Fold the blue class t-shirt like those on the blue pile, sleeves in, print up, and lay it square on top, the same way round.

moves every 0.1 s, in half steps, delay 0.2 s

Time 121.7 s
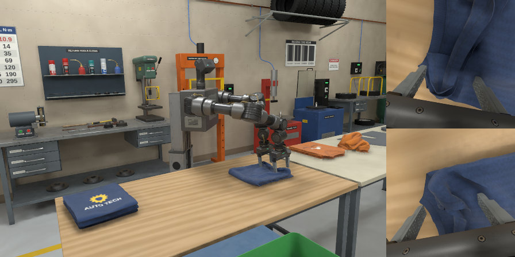C511 R633648643512599507413514452088e578552609 L618650676512599507413514452080e614547722

R526504516 L526506516
R526506516500500500493 L524506514500500500494
R527508514 L524506514
R529508515500500500491 L526506516500500500494
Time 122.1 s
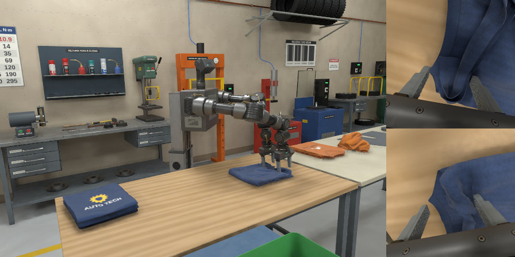C511 R639649646512599507413514452074e582553615 L624651679512599507413514452068e616548725

R530508517 L526506516
R527508517500500497493 L527504514500500500494
R527506517 L526502513
R527506514500500500493 L524502514500500500494
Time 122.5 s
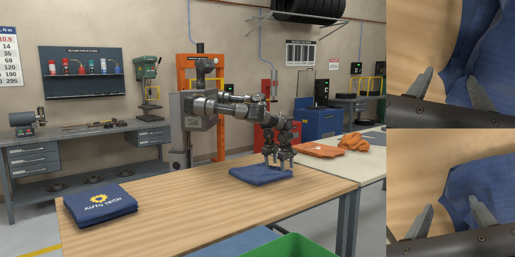C511 R645651650512599507413514452059e585555622 L629652682512599507413514452056e618548728

R526504513 L521502512
R524500514500500500495 L521498512500500500496
R523492513 L520492511
R518478509 L517476508
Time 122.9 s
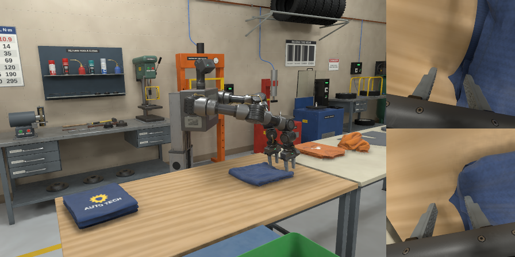C511 R650652653512599507413514452046e588557631 L634653685512599507413513452046e619549730

R511460506 L511460506
R502442501 L500444500
R488432493 L487432494
R485442490 L483442492
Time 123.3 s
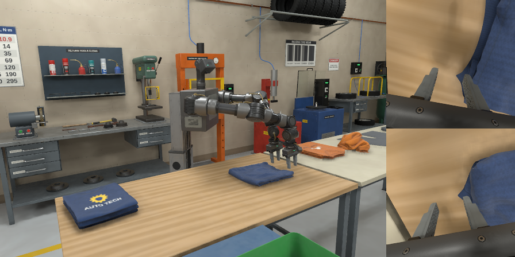C511 R653646655512599507414514452046e589555636 L637647686512599506413514452046e621545732

R489470494 L489468494
hold
hold
hold
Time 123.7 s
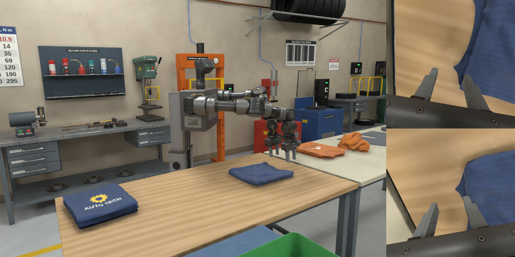C511 R651637653513599507413514452046e588548629 L634637685512599507413514452046e621537733

hold
hold
L497500497
hold
